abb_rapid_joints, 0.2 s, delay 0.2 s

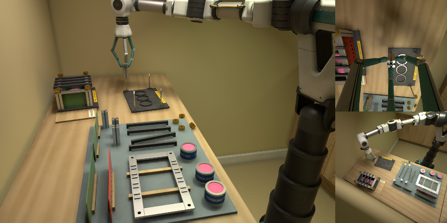R joints 83 65 -70 32 -103 93 -6, 530 -717 158, 1 0 -100, -88 47 -1, 22, tips 0 -18 199, 17 9 199, -14 7 199. Torso joints 424. Base. Camera 683 558 521, -26 -86 -44, -96 28 1
MoveAbsJ [82.5,65.3,-69.9,32.5,-102.9,93.3,-5.6], vmax, fine, tool0;
g_MoveTo 22.2;
Set_thumb [0.0,-17.8,198.8];
Set_index [16.5,9.2,198.6];
Set_middle [-14.0,7.4,199.0];
Set_torso [423.8];
Set_base [0.0,0.0,0.0];

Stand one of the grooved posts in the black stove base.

MoveAbsJ [79.2,64.8,-69.5,31.5,-101.4,90.5,-6.0], vmax, fine, tool0;
g_MoveTo 7.4;
Set_thumb [1.0,-7.4,195.8];
Set_index [5.4,-2.6,193.6];
Set_middle [-7.5,2.9,196.9];
